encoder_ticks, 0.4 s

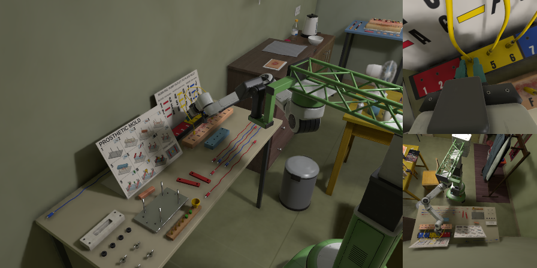R joints 29 92 -116 92 49 -51 82, 1034 93 65, 62 4 -79, 6 -100 0, 19. Torso joints 363. Base. Camera -275 1103 1086, 63 -53 -57, -65 -76 -1
2382,3100,731,3093,2603,1473,2980,19,363,0,0,2048

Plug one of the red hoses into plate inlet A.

2457,3177,767,3279,2615,1400,3041,26,362,0,0,2048
